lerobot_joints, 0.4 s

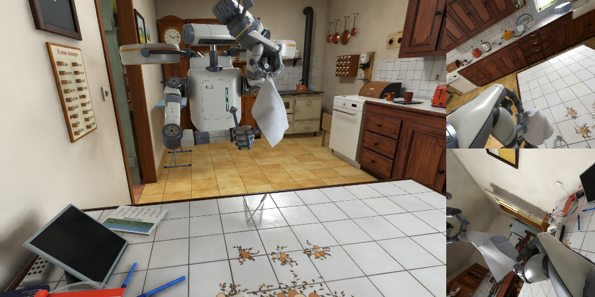R joints 51 7 -94 102 -51 -94 -173, 464 100 1064, 74 62 24, 64 -77 1, 0, tips 15 37 124, 16 57 125, 6 44 74, -10 40 66, -21 39 60. L joints 136 -6 -134 45 118 -115 129, 501 114 1227, 18 4 -98, 17 -98 -1, 0, tips 17 -37 106, 21 -51 108, 7 -45 63, -10 -43 56, -22 -41 51. Torso joints 585. Camera 1191 -105 1260, -94 11 -32, 13 99 -4
{"right_j1.pos": 51.1, "right_j2.pos": 7.3, "right_j3.pos": -94.1, "right_j4.pos": 102.2, "right_j5.pos": -51.3, "right_j6.pos": -94.2, "right_j7.pos": -172.8, "right_grip.pos": 0, "right_thumb_x.pos": 15.1, "right_thumb_y.pos": 36.6, "right_thumb_z.pos": 124.5, "right_index_x.pos": 15.9, "right_index_y.pos": 57.4, "right_index_z.pos": 125.4, "right_middle_x.pos": 6.1, "right_middle_y.pos": 43.5, "right_middle_z.pos": 74.3, "right_ring_x.pos": -10.4, "right_ring_y.pos": 40.2, "right_ring_z.pos": 65.7, "right_little_x.pos": -21.1, "right_little_y.pos": 39.4, "right_little_z.pos": 59.6, "left_j1.pos": 135.8, "left_j2.pos": -5.9, "left_j3.pos": -134.4, "left_j4.pos": 45.3, "left_j5.pos": 117.6, "left_j6.pos": -114.9, "left_j7.pos": 128.9, "left_grip.pos": 0, "left_thumb_x.pos": 17.1, "left_thumb_y.pos": -36.9, "left_thumb_z.pos": 106.5, "left_index_x.pos": 20.7, "left_index_y.pos": -50.7, "left_index_z.pos": 108.0, "left_middle_x.pos": 6.5, "left_middle_y.pos": -45.1, "left_middle_z.pos": 62.6, "left_ring_x.pos": -10.3, "left_ring_y.pos": -43.2, "left_ring_z.pos": 55.9, "left_little_x.pos": -22.0, "left_little_y.pos": -41.4, "left_little_z.pos": 50.7, "t1.pos": 585.4}

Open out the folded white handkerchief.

{"right_j1.pos": 51.4, "right_j2.pos": 8.2, "right_j3.pos": -94.3, "right_j4.pos": 103.3, "right_j5.pos": -51.0, "right_j6.pos": -93.8, "right_j7.pos": -173.2, "right_grip.pos": 0, "right_thumb_x.pos": 15.1, "right_thumb_y.pos": 40.5, "right_thumb_z.pos": 124.5, "right_index_x.pos": 16.4, "right_index_y.pos": 51.1, "right_index_z.pos": 125.5, "right_middle_x.pos": 6.0, "right_middle_y.pos": 43.5, "right_middle_z.pos": 73.6, "right_ring_x.pos": -10.4, "right_ring_y.pos": 40.2, "right_ring_z.pos": 65.6, "right_little_x.pos": -21.3, "right_little_y.pos": 39.5, "right_little_z.pos": 59.6, "left_j1.pos": 136.0, "left_j2.pos": -5.4, "left_j3.pos": -134.4, "left_j4.pos": 45.9, "left_j5.pos": 117.5, "left_j6.pos": -114.4, "left_j7.pos": 129.3, "left_grip.pos": 0, "left_thumb_x.pos": 18.4, "left_thumb_y.pos": -43.6, "left_thumb_z.pos": 103.2, "left_index_x.pos": 21.0, "left_index_y.pos": -44.1, "left_index_z.pos": 103.8, "left_middle_x.pos": 6.5, "left_middle_y.pos": -45.1, "left_middle_z.pos": 62.5, "left_ring_x.pos": -10.8, "left_ring_y.pos": -42.8, "left_ring_z.pos": 55.5, "left_little_x.pos": -21.2, "left_little_y.pos": -40.5, "left_little_z.pos": 51.4, "t1.pos": 585.4}
